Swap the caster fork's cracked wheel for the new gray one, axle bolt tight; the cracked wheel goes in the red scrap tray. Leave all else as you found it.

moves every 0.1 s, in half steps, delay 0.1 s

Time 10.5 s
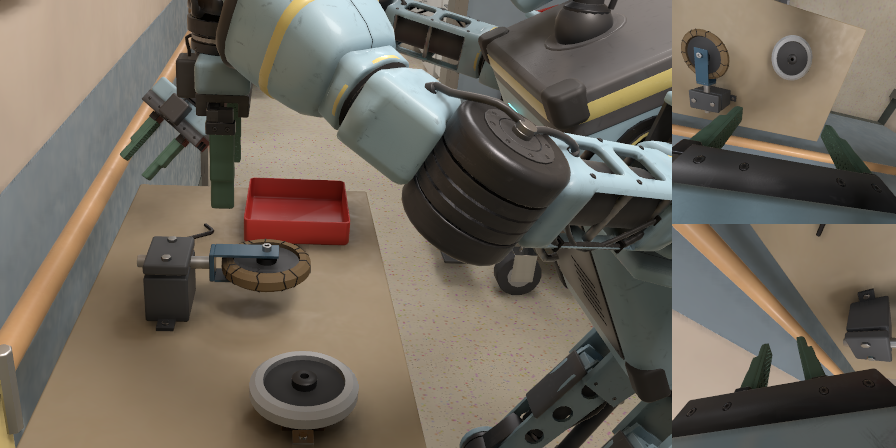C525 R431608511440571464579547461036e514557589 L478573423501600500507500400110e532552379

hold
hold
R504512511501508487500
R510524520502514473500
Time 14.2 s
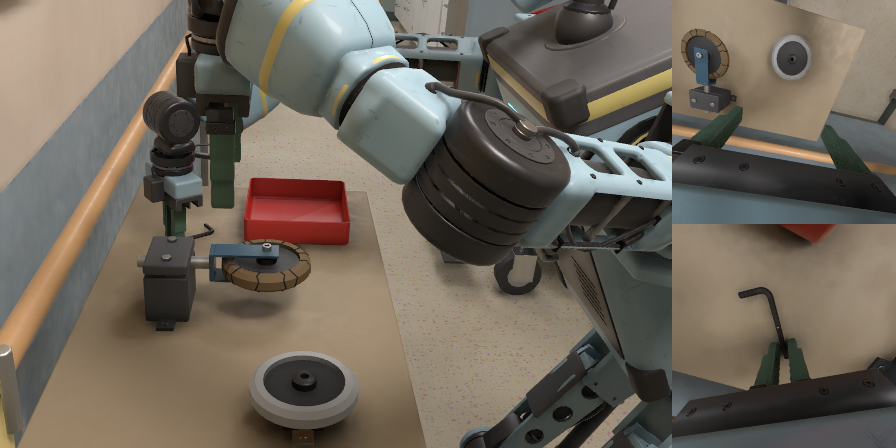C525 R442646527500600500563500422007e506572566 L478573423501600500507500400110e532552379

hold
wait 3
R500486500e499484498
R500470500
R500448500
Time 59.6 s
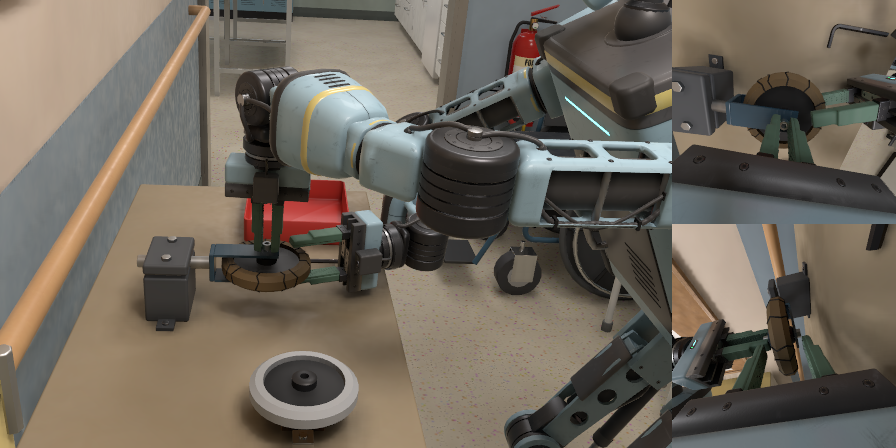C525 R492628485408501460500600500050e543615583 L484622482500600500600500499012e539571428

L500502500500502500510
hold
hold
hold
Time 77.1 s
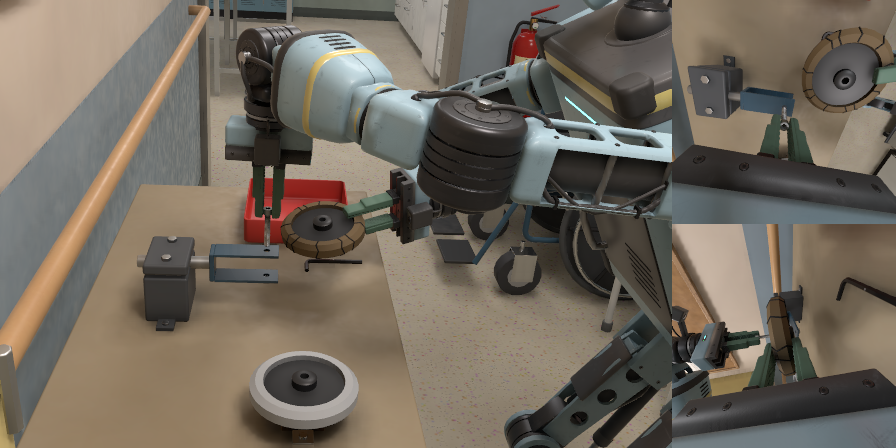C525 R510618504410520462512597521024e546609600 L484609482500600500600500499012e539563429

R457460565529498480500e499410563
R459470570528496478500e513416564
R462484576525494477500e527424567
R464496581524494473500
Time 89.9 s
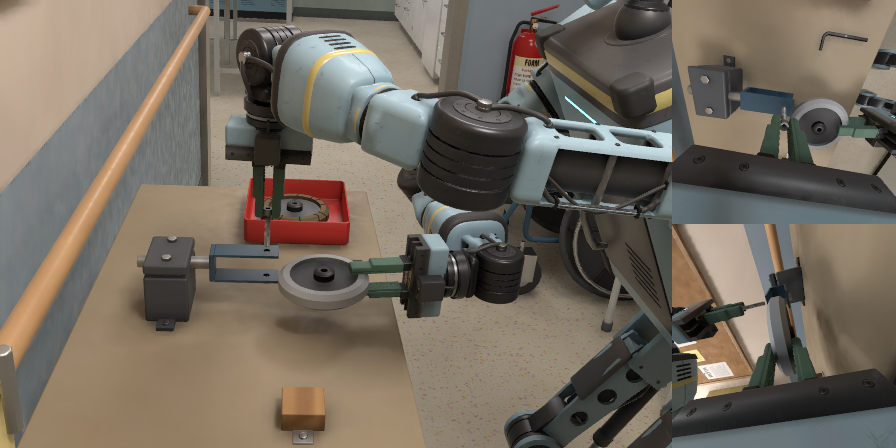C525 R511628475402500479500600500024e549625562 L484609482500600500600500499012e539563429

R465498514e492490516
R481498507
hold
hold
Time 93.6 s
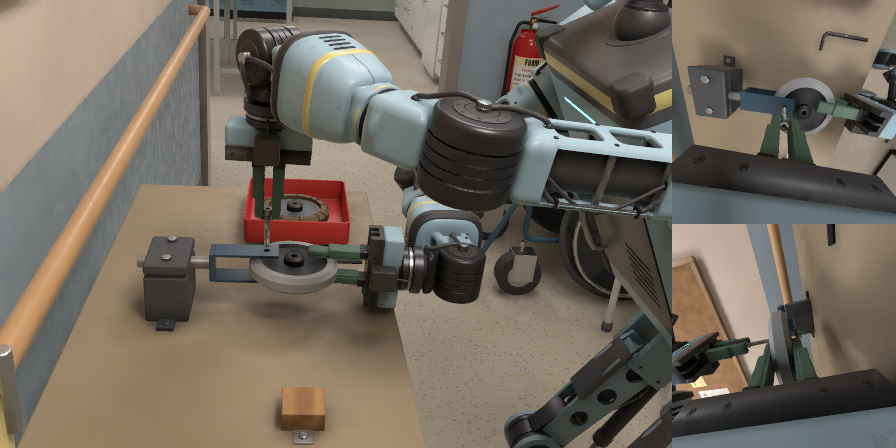C525 R498628485400498498498600500024e548625563 L484609482500600500600500499012e539563429

hold
hold
hold
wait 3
R496498500499500498500
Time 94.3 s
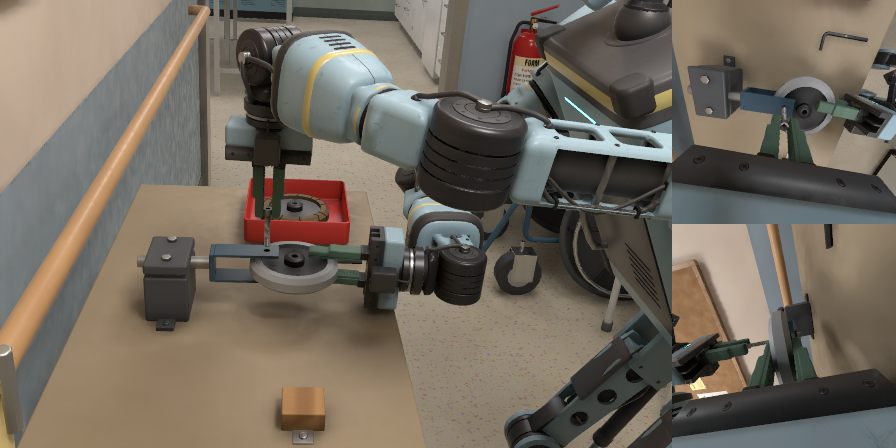C525 R498628485400498500498600500024e549625562 L484609482500600500600500499012e539563429

R491498499
R486496502501500497500
R482498503
R479498502
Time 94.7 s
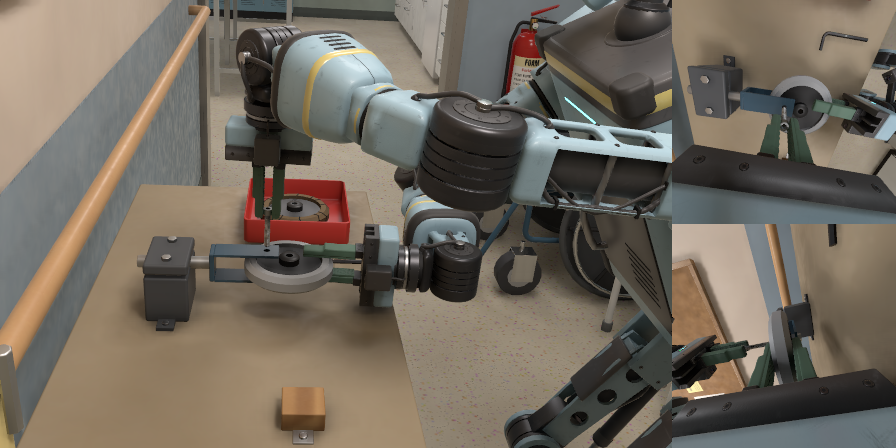C525 R496628485400500500500600500024e548625562 L484609482500600500600500499012e539563429

R477498501e491488499
R477500501
R479500502
R481498501
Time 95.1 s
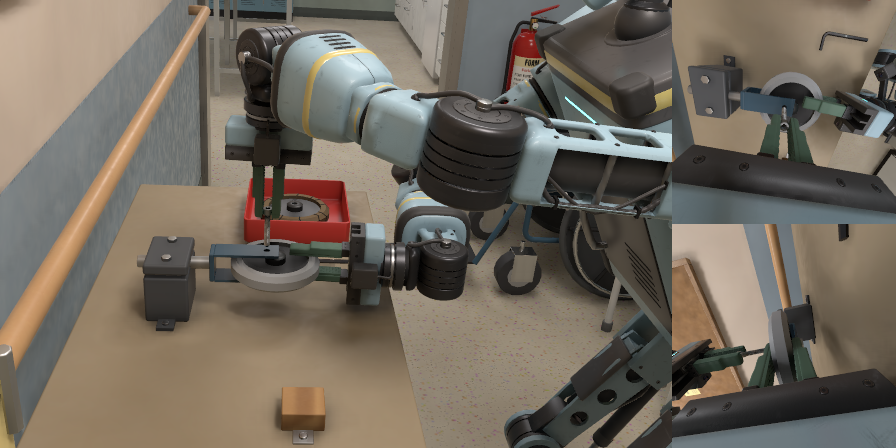C525 R491628485400501500501600500024e547623563 L484609482500600500600500499012e539563429

R486498502
hold
R498500501
hold
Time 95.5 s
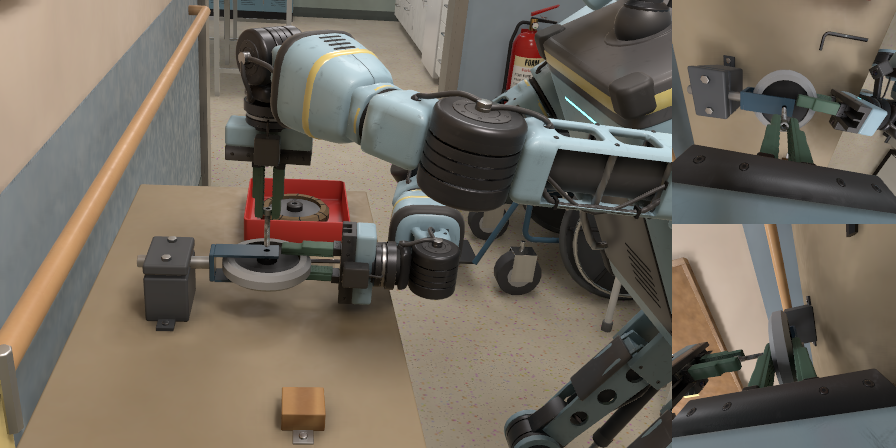C525 R489628485400501500501600500024e546622563 L484609482500600500600500499012e539563429

hold
hold
R500498500
hold
hold
R500500500500500500526
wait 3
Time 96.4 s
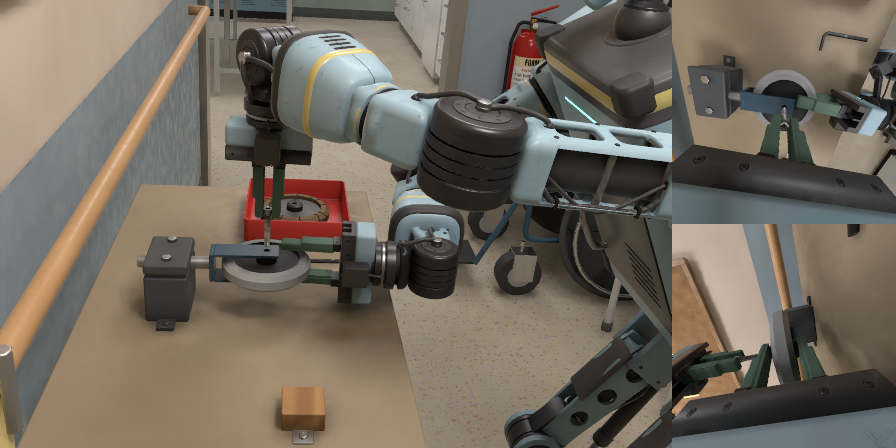C525 R489628485400501500501600500044e546622563 L484609482500600500600500499012e539563429

hold
hold
R506500500
R517500500
R530500499
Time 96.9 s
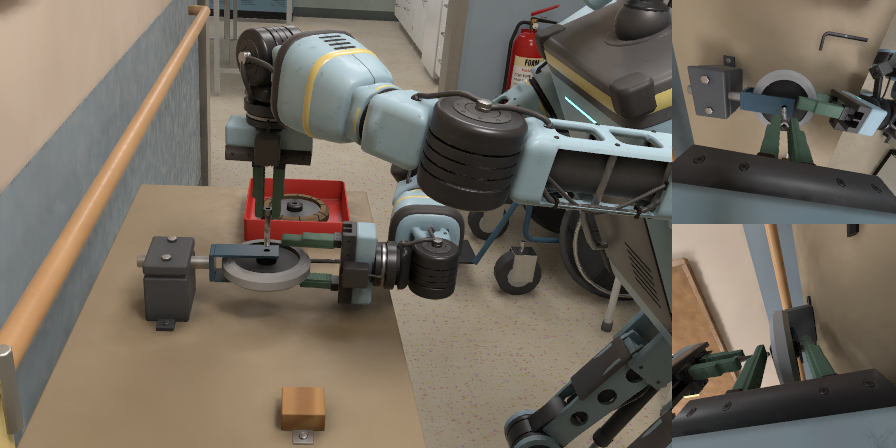C525 R489628485400501500501600500050e546622563 L484609482500600500600500499012e539563429

R541500501 L500502500
R548500500 L501504502
R550500501e507508497 L501506502
R545500499 L500508500
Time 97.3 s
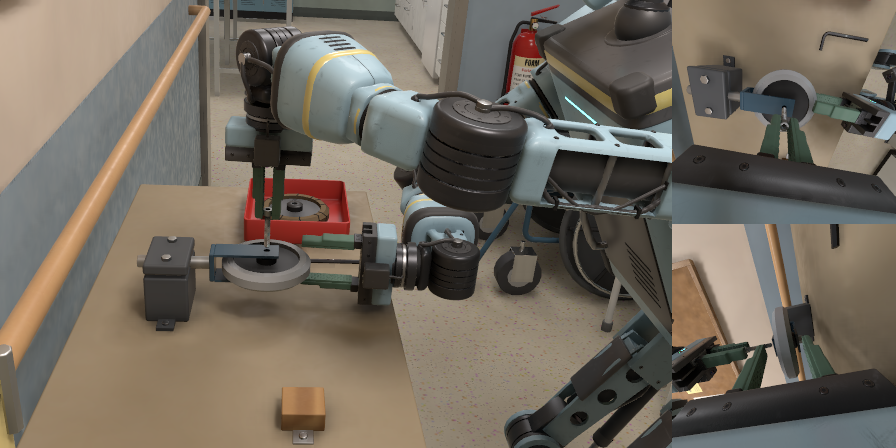C525 R497628485400501500501600500050e548625563 L484609482500600500600500499012e539564429

R534498499 L500510500
R522502500 L500510500
R509500501 L500508500
L500508500
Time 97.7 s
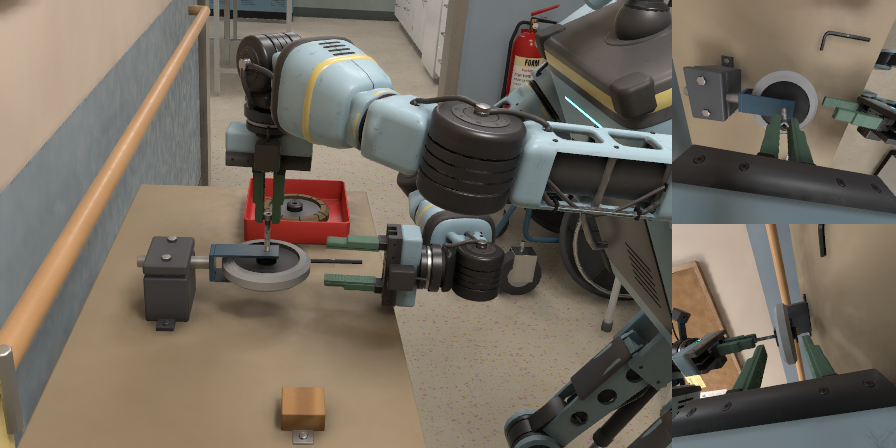C525 R505628485400501500501600500050e550626562 L484611482500600500600500499012e539565429

R500500500 L500510500
L500510500
L500508500
L500506500
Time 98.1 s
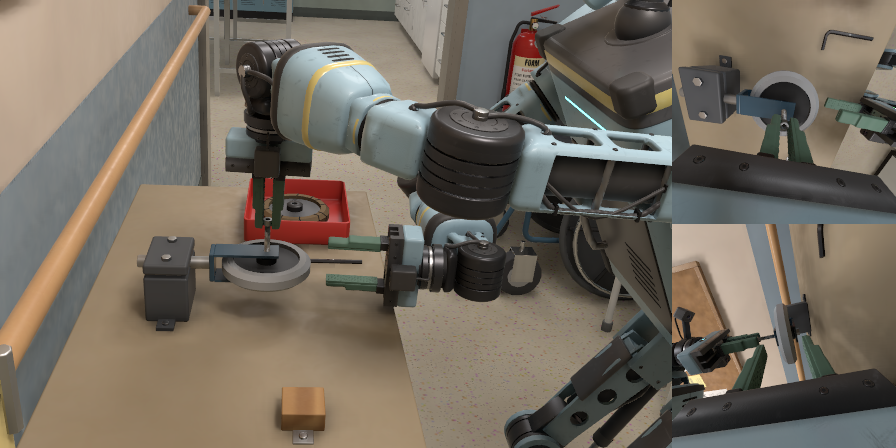C525 R505628485400501500501600500050e550626562 L484613482500600500600500499012e539566429

hold
hold
hold
Re506508500
Re524526501
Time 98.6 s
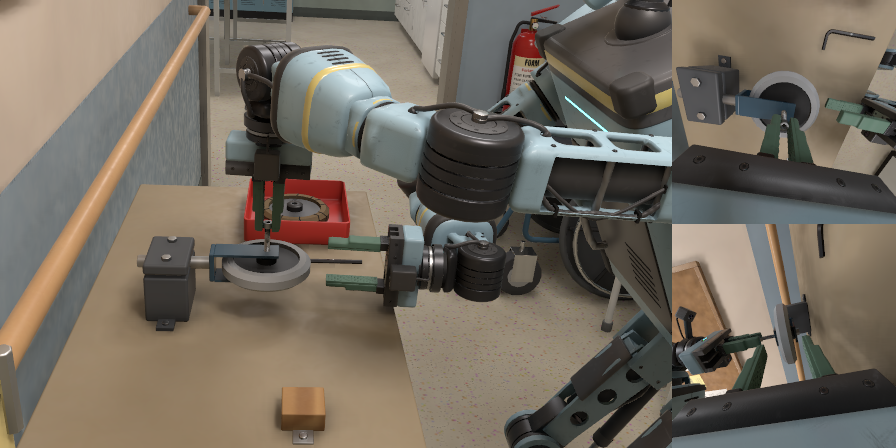C525 R505628485400501500501600500050e550626562 L484614482500600500600500499012e539566429

R502500499e538538502
R502500499e543542500
Re544540497
Re544536497
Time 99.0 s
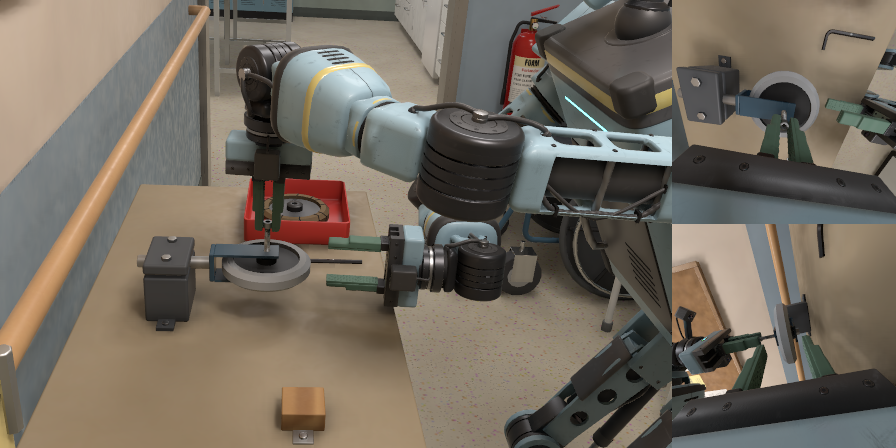C525 R505628485400501500501600500050e557633563 L484614482500600500600500499012e539566429

hold
hold
hold
R501502504503500497486 L500508500
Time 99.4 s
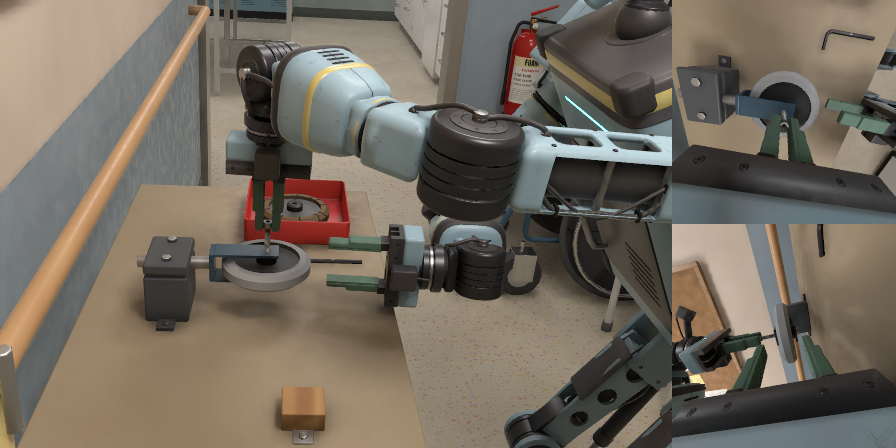C525 R505628485400501500501600500050e562637562 L484614482500600500600500499012e539566429

R507500506509498494500 L500514500
R513500510515496490500 L500518500
R515502516520494485500 L500520500
R518502519525494481500 L499522498
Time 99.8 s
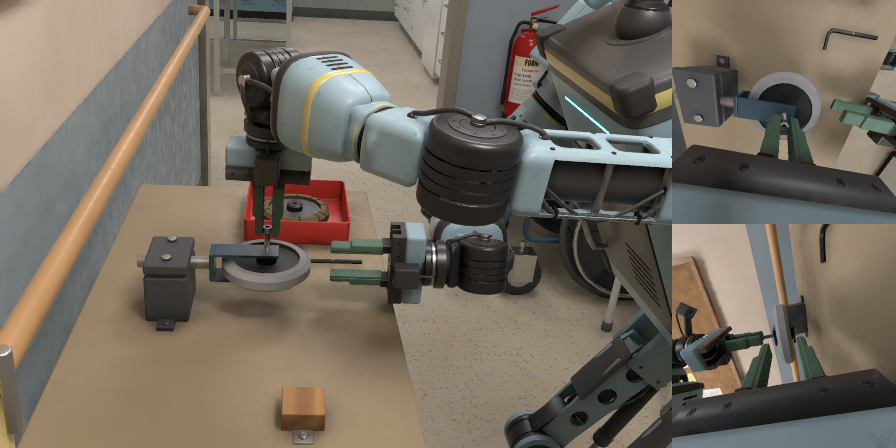C525 R507628487400505499505600507036e562637564 L484616482500600500600500499012e539568429

R521502520529492480500 L499522498
R523500519529490480500 L502520499
R522500521529488480500 L500516500500506500500
R518500523529488480500 L500508500500542500500e498498501
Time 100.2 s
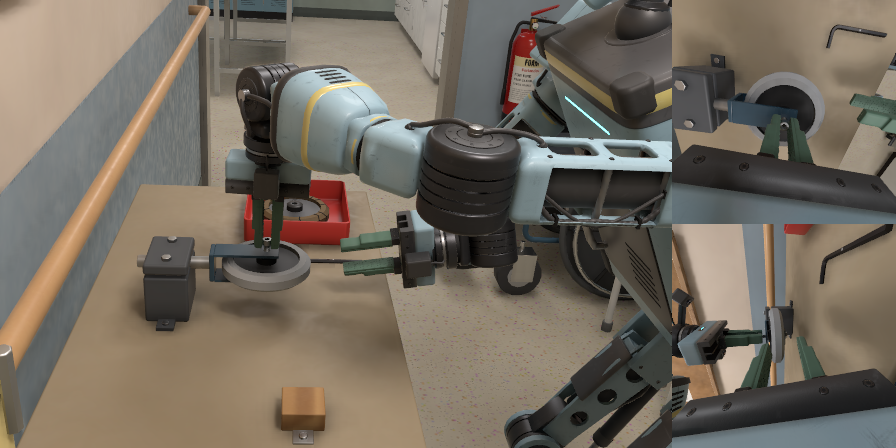C525 R511628491402520495518595527036e561637568 L484621482500600500600500499012e539570428

R515502522529488480500 L500502500500582500500e499494498
R510502524528488478500 L500502500499600498500
R504500526528488478500 L500502500499604498500
R498500527528488478500 L500502500499604498500
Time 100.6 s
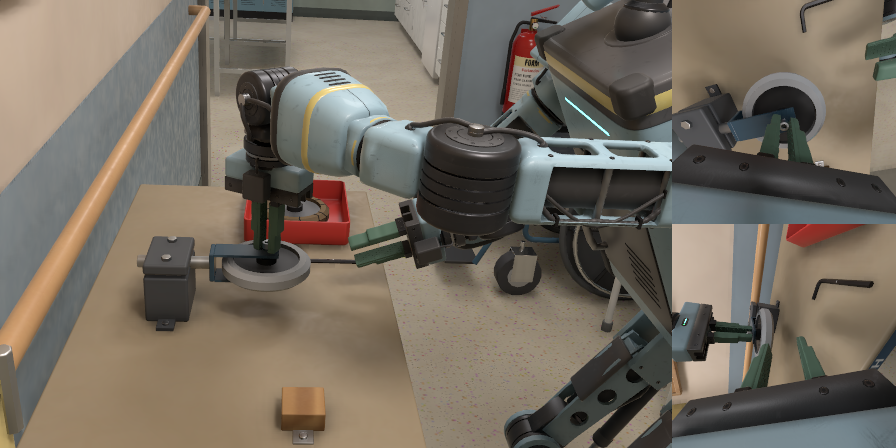C525 R515629495407536491528583548036e558635573 L484622482500600500587500452012e539570428

R493500526528488478500 L500502500499604498500e501498502
R489500526528486478500 L500502500500606500500
R487500527527486476500 L500502500500606500500
R489502526525484477500 L500502500497604499500
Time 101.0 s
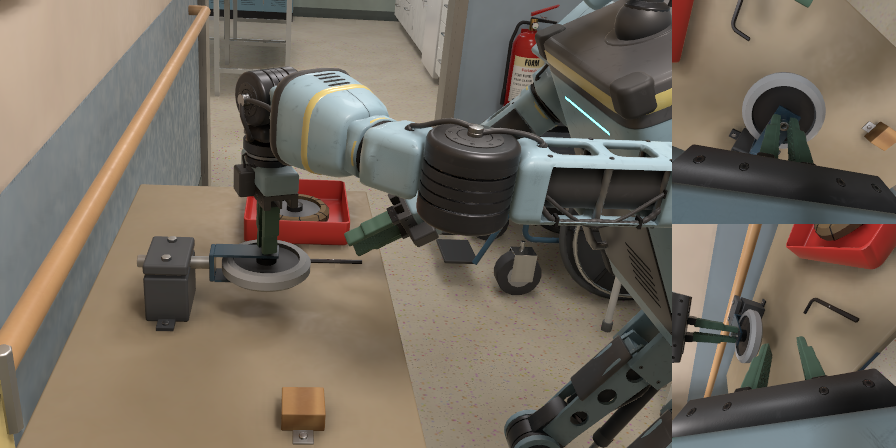C525 R513628501415553492534566567036e555630577 L484622482500600500529500404012e539570428

R487500527525484477500 L500502500497604499500e501496502
R488500524523484476500 L500502500500604500500
R489500520523484476500 L500502500500604500500
R490500519523484476500 L500502500497604499500
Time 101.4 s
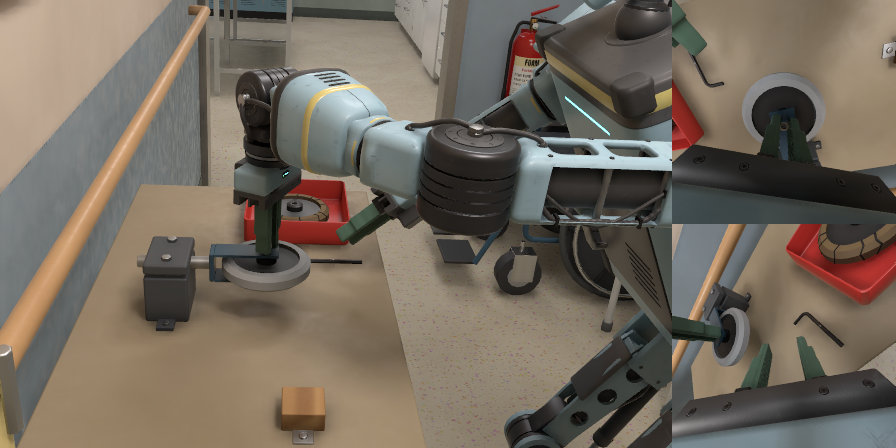C525 R511629507427568493535546582036e550625580 L484622482500600500454500411012e539570428

R492498518522484474500e476470505 L500502500497604499500e499496503
R493498516519482473500e470456510 L500502500500604500500
R494500513519482473500e464442517 L500502500500604500500
R496498512517480472500e464434519 L500502500497604499500
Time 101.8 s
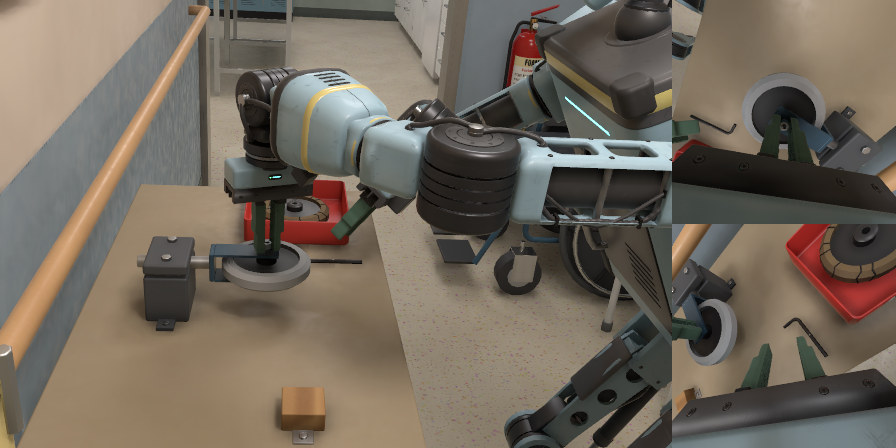C525 R509629510442581496531526592036e545618581 L484622482500600500405500468012e539570428

R501498513514480471500e470436521 L500502500497604499500
R505498513511480470500e473436519 L500502500500606500500
R507498512511482470500e477438518 L500502500500604500500
R511496511509480468500e481440516 L500502500499602498500
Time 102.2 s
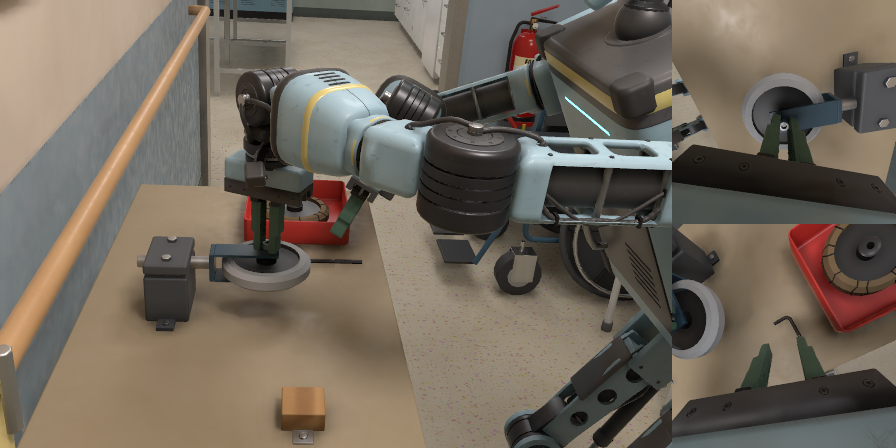C525 R509628513461592499520510597036e538605586 L484622482500600500410500544012e539570428

R515496511506480467500e485442517 L500502500499604498500
R520496511504480468500e488444518 L500502500500606500500
R522496511502480469500e491448515 L500500500500606500500
R519510510501482471500e496466512 L500500500498604501500
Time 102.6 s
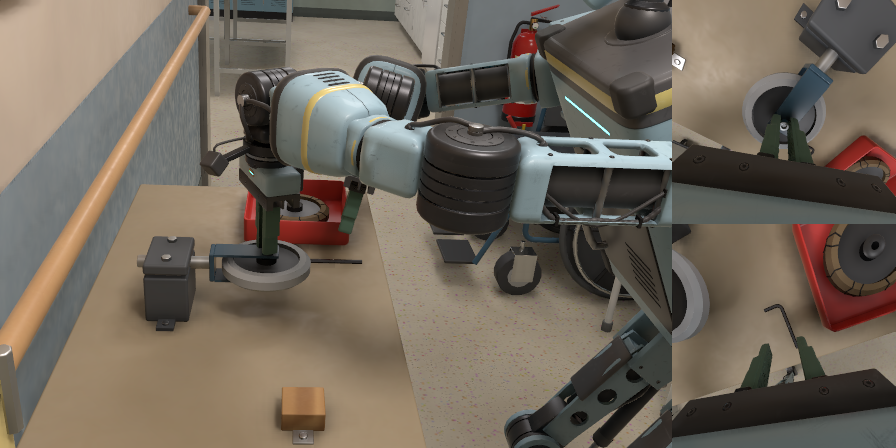C525 R513627515483599500506501600036e535592589 L484622482500600500466500594012e539570428

R514524507501486476500e500490506 L500500500498598501500
R509532505501492487500 L500500500499560498500
R503532503 L500500500499522498500
R500520500
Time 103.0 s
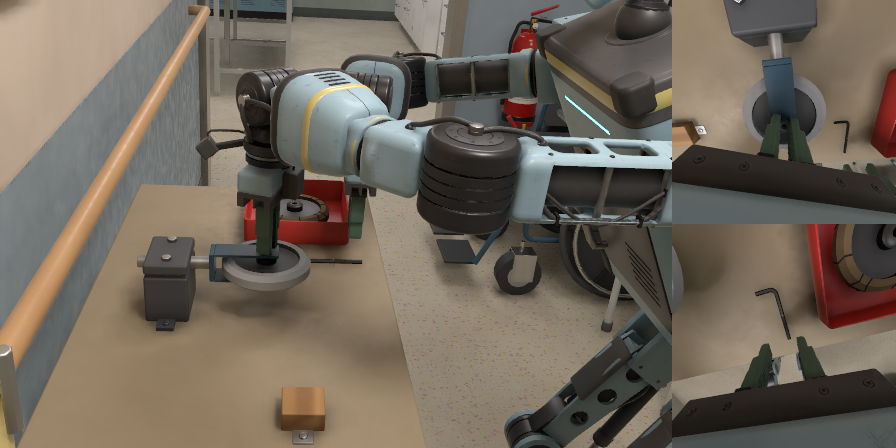C525 R516631517500600500496500600036e535589591 L484622482500600500529500596012e539570428

R500508500500500500500
hold
hold
hold
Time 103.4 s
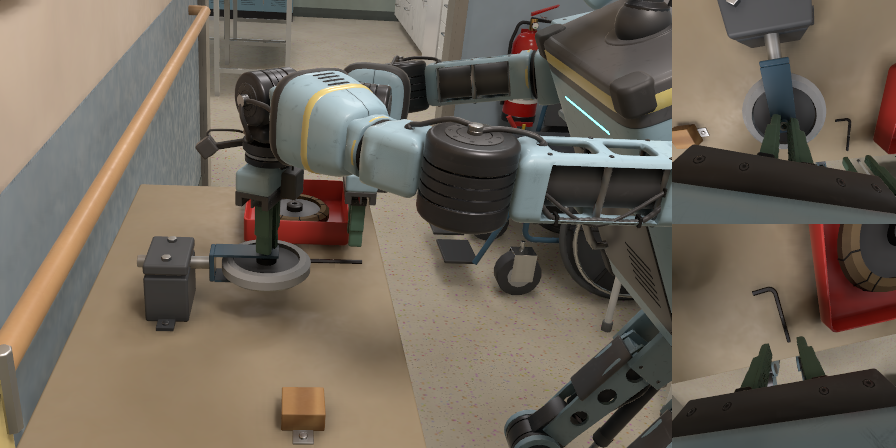C525 R516634517500600500496500600036e535590591 L484622482500600500530500595012e539570428

L500500500500500500510
hold
hold
hold
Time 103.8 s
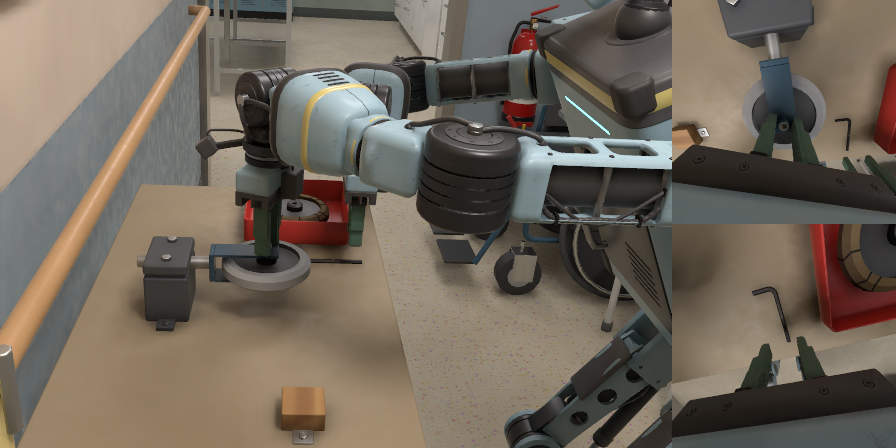C525 R516634517500600500496500600036e535590591 L484622482500600500530500595022e539570428

R500508500 L500500500500476500500
R499522503500498500500 L500500500501436502500
R500538504500496500500 L500502500501408502500
R500546504500494500500 L500500500500398500500e500498500
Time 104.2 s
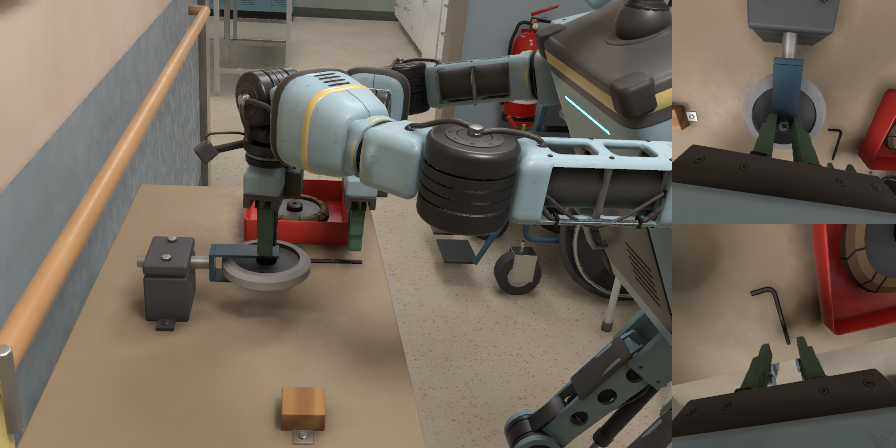C525 R516637517500600500495500600036e535591592 L484622482500600500500500600022e539570428

R501544502 L500500500500396500500
R501534502 L500500500500394500500
R500520500 L500500500501394502500e500498500
R500510500 L500500500501396502500
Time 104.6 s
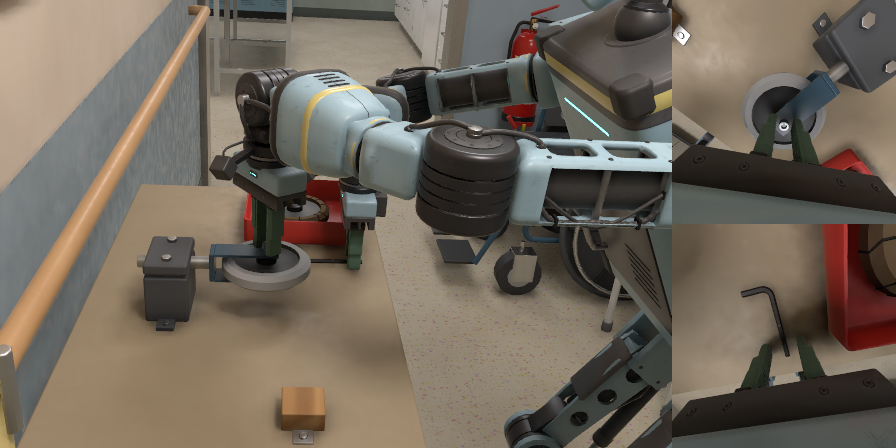C525 R516645518500600500493500600036e537596592 L484622482500600500430500572022e539570428

L500500500500396500500
L502502499502396499500e498500501
L500500500503396501500
L500500500501396502500
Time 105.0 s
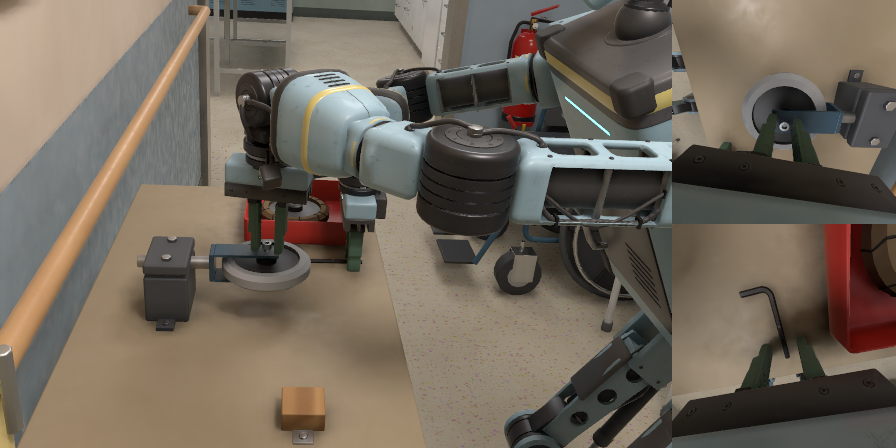C525 R516646518500600500493500600036e537596592 L484622482500600500400500503022e539570428

L500500500500396500500e502498499
L500500500500398500500
L498500501500396500500
L500502500502396499500
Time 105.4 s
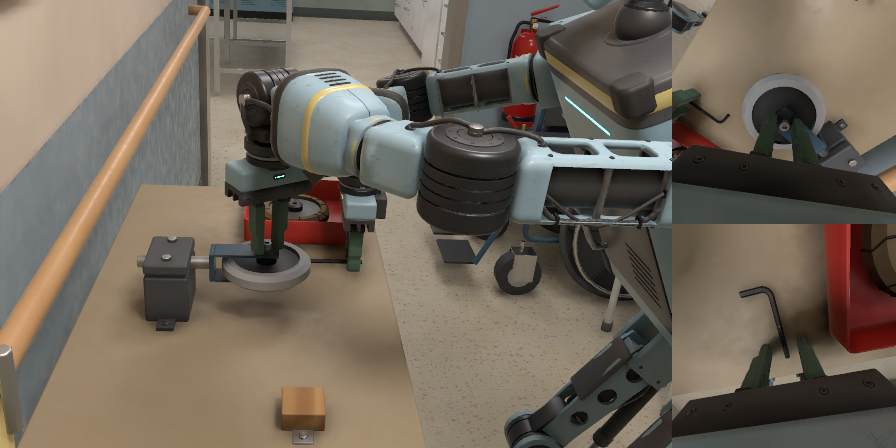C525 R516646518500600500493500600036e537596593 L484622482500600500426500433022e539570428

L500500500503396501500e499496498
L500500500501396502500
L500500500500398500500
L500500500500396500500
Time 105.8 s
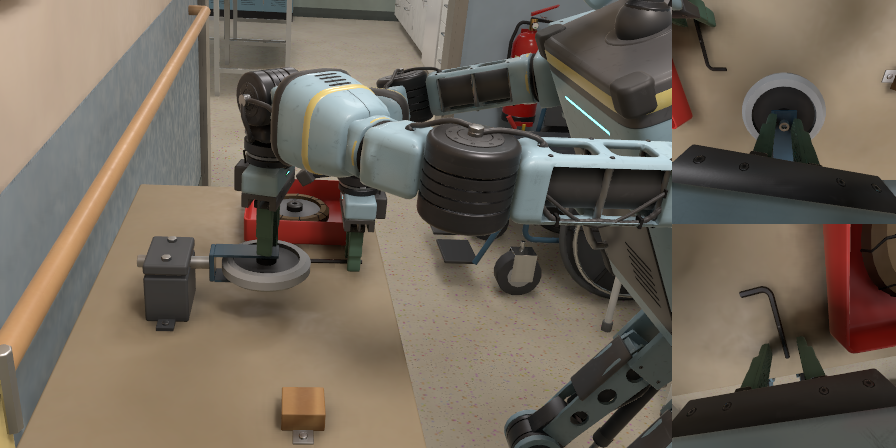C525 R516646518500600500493500600036e537596593 L484622482500600500493500400022e539570428

L499500498500394500500e500496500
L500500500501394502500
L500500500501396502500
L500500500503396501500
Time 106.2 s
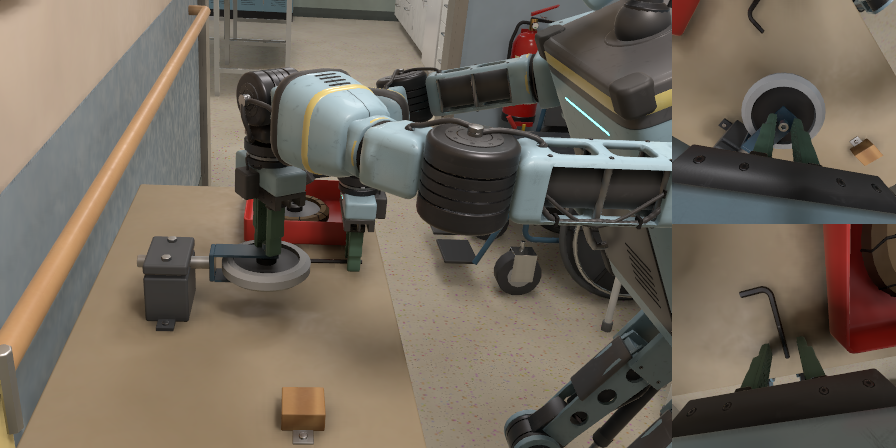C525 R516646518500600500493500600036e537596593 L484622482500600500565500424022e539570428

L500500500502396499500e500498500
L499500498500394500500
L498500501500418500500
L500500500500460500500
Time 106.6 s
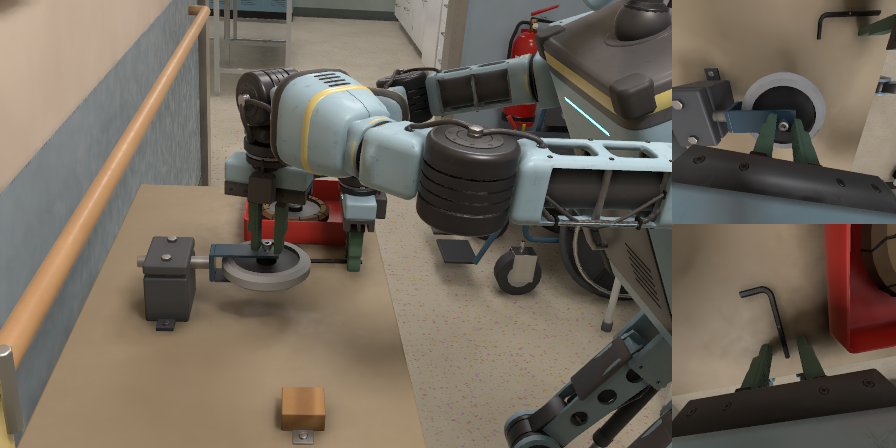C525 R516646518500600500493500600036e537596593 L484622482500600500599500489022e539570428

L500500500
hold
hold
R500502500500500500464 L500500500500500500478
hold
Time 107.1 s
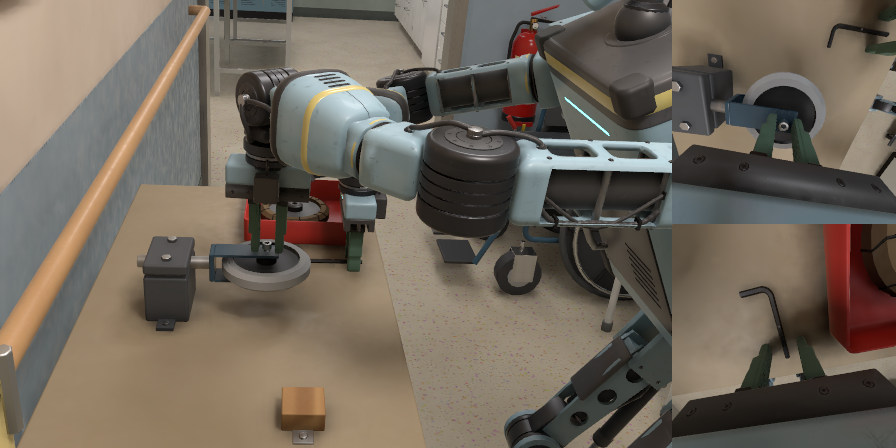C525 R516646518500600500493500600036e537596593 L484622482500600500600500499022e539571428

hold
hold
hold
hold
L500500500500524500500
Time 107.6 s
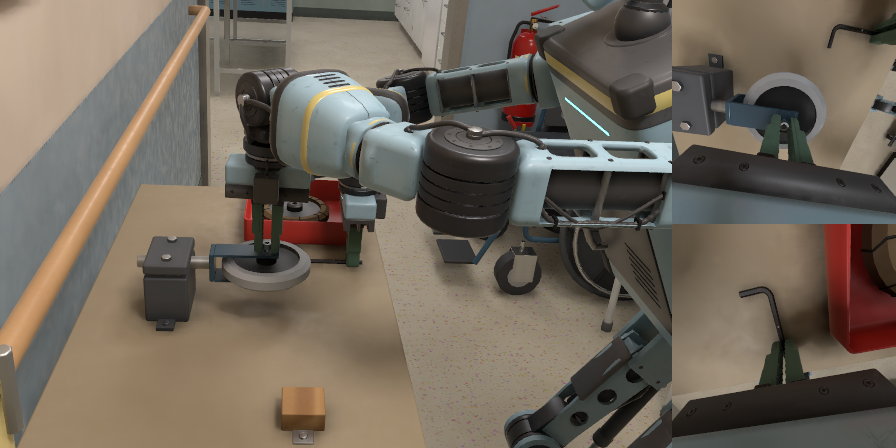C525 R516646518500600499493500600006e537596593 L484622482500600500600500499012e539571428

L500500500500564500500e501496497
L500500500500592500500
L500500500499602498500
L500500500499604498500
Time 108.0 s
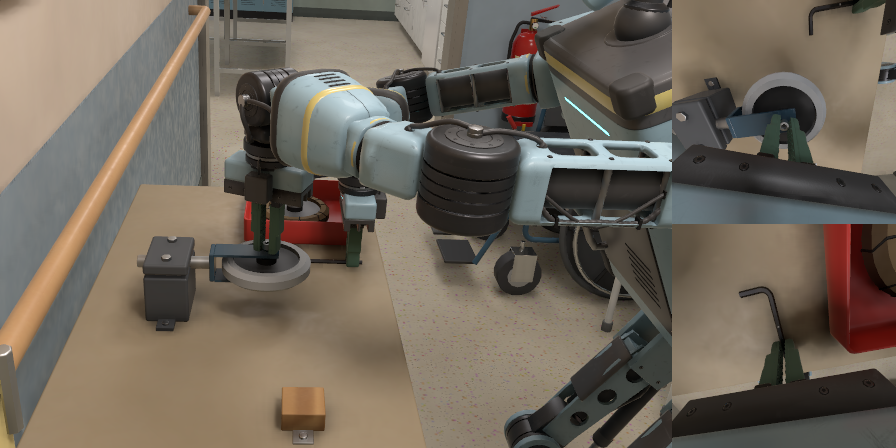C525 R516646518500600500493500600006e537596593 L484622482500600500592500460012e539570428

L500500500500604500500e501496497
L500500500500604500500
L500500500497604499500
L500500500497604499500
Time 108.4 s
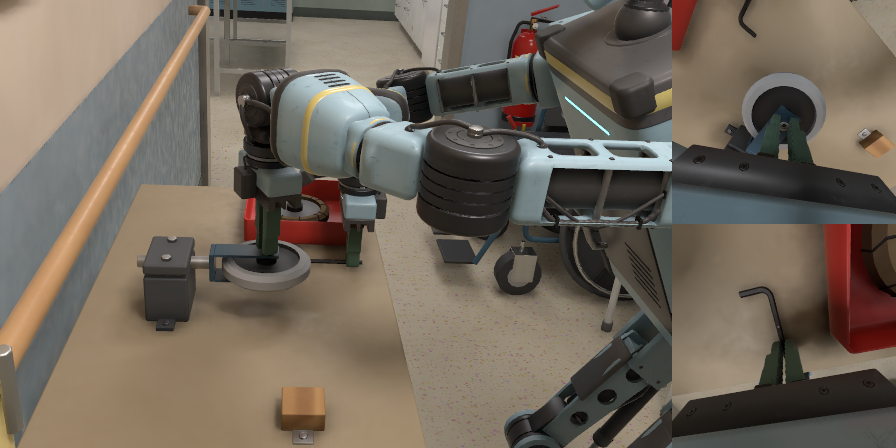C525 R516646518500600500493500600006e537596593 L484622482500600500538500408012e539570428

L500500500499604498500e502496499
L500500500500606500500
L500500500500604500500
L500500500499604498500
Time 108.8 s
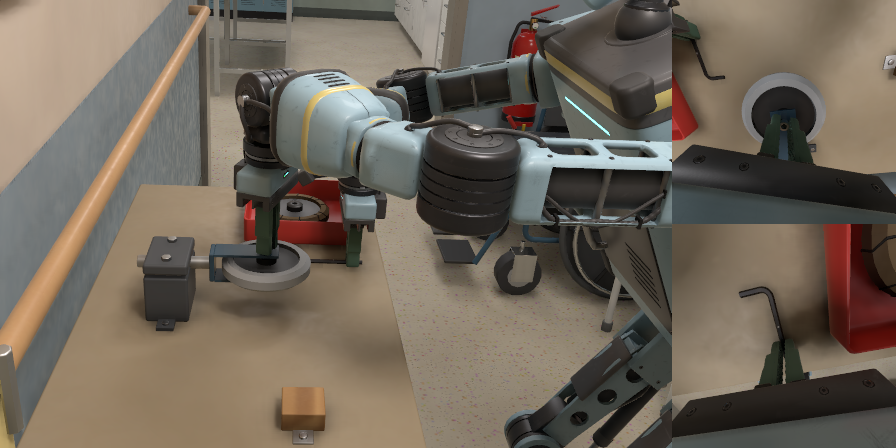C525 R516646518500600500493500600006e537596593 L484622482500600500463500407012e539570428

L500500500497604499500e501494502
L500500500498604501500
L500500500500604500500
L500500500500604500500
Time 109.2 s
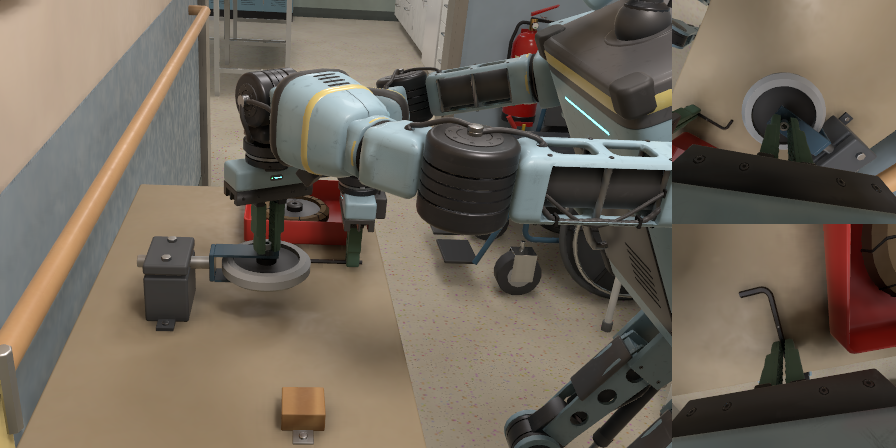C525 R516646518500600500493500600006e537596593 L484622482500600500409500459012e539570428

L500500500500604500500e501496497
L500498500497604499500
L500498500497606499500
L500498500500604500500
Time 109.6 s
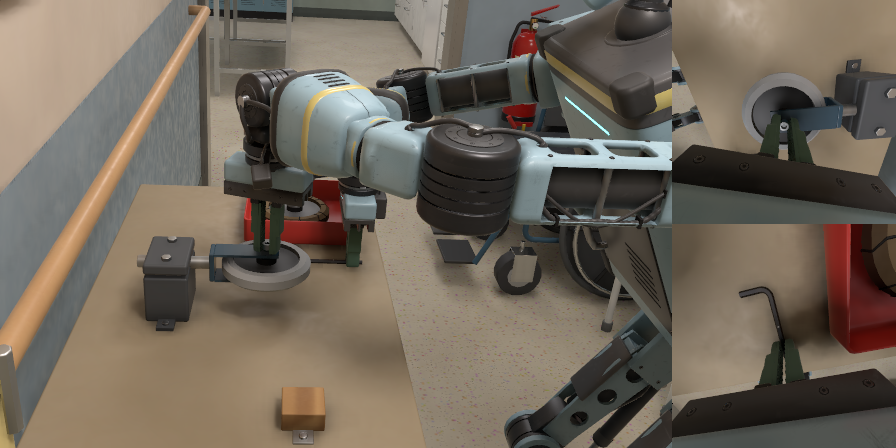C525 R516646518500600500493500600006e537596593 L484622482500600500406500534012e539570428

L500498500500604500500e501498497
L500498500500604500500
L500498500500604500500
L500498500499604498500e502496499
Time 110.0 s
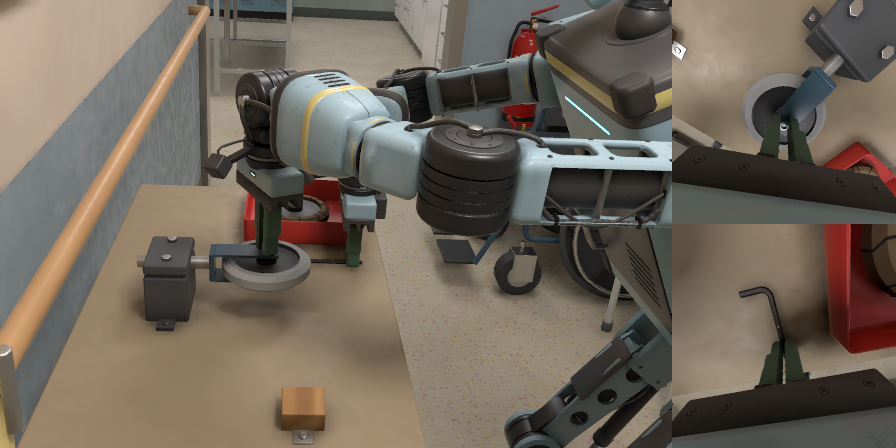C525 R516646518500600500493500600006e537596593 L484622482500600500456500590012e539570428

L500498500497604499500
L500498500498582501500
L500498500500542500500
hold
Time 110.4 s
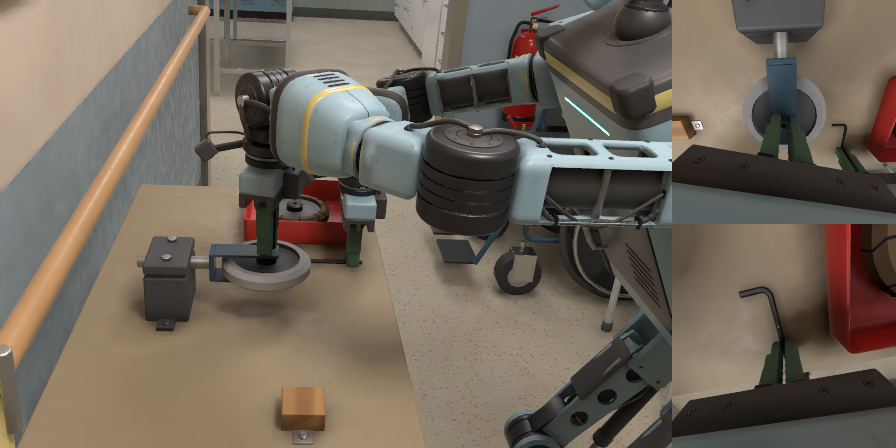C525 R516646518500600500493500600006e537596593 L484622482500600500526500597012e539570428

hold
hold
hold
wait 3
L500496500500500500510
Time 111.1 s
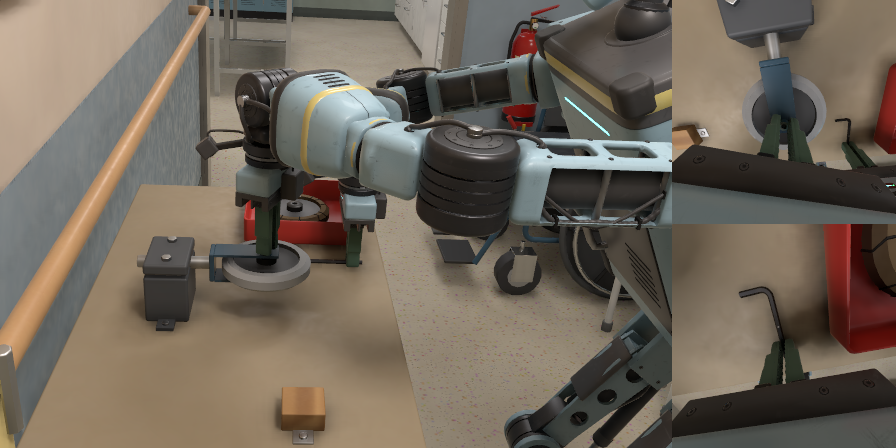C525 R516646518500600500493500600006e537596593 L484622482500600500531500595012e539570428

hold
hold
hold
L500502500500476500500
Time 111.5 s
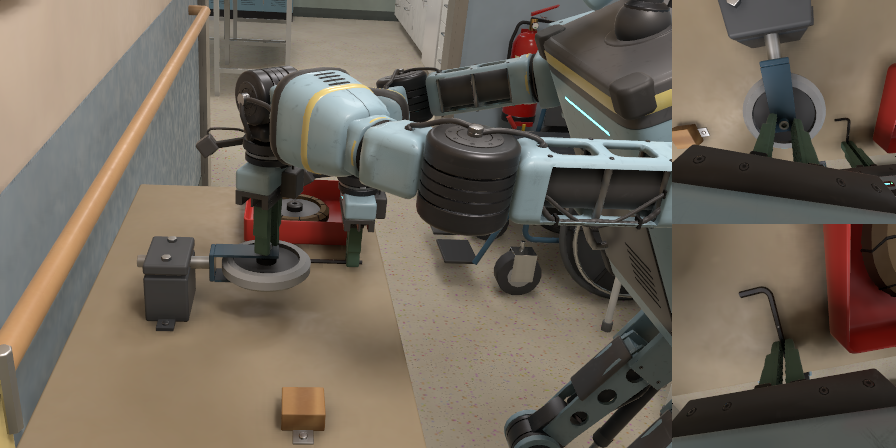C525 R516646518500600500493500600006e537596593 L484622482500600500531500595022e539570428

L500502500500436500500
L500502500500406500500e499496503
L500500500501396502500
L500498500501398502500
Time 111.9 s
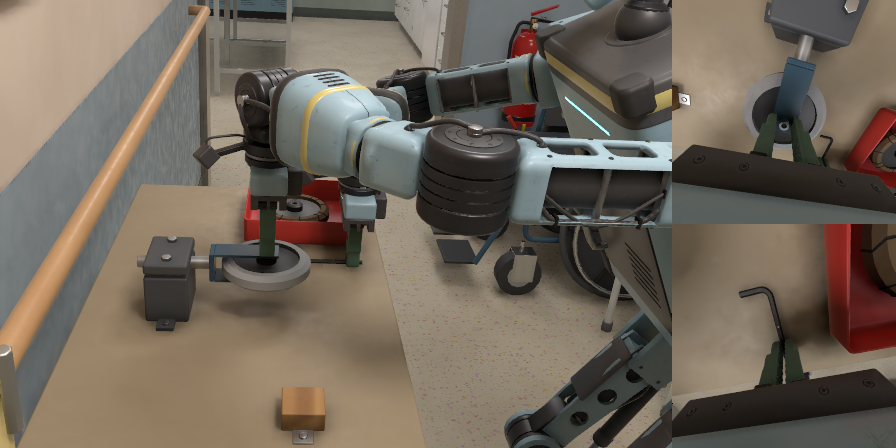C525 R516646518500600500493500600006e537596593 L484622482500600500481500598022e539570428

L500502500500396500500
L500500500500396500500e502496499
L500500500500396500500
L500498500501396502500
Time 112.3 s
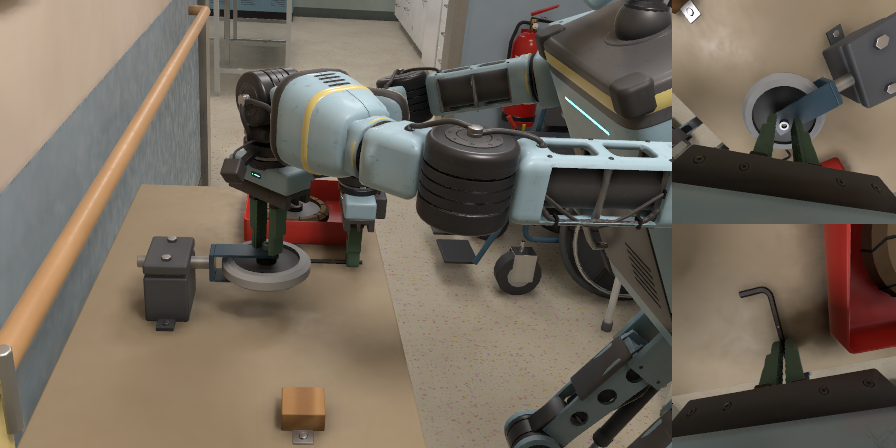C525 R516646518500600500493500600006e537596593 L484622482500600500418500557022e539570428

L500502500501396502500e498500501
L500500500502396499500
L500500500502396499500
L500500500500396500500e502498499
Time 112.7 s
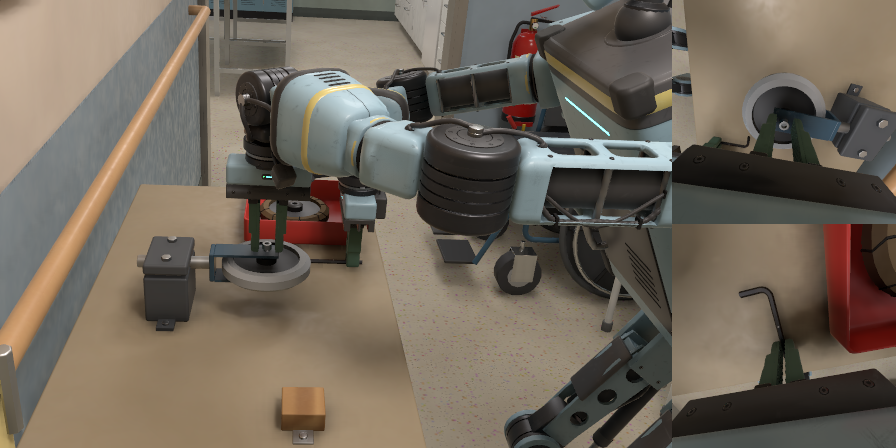C525 R516646518500600500493500600006e537596593 L484622482500600500401500484022e539570428

L500500500500396500500
L500500500501396502500
L500502500501398502500e498498501
L500500500500396500500
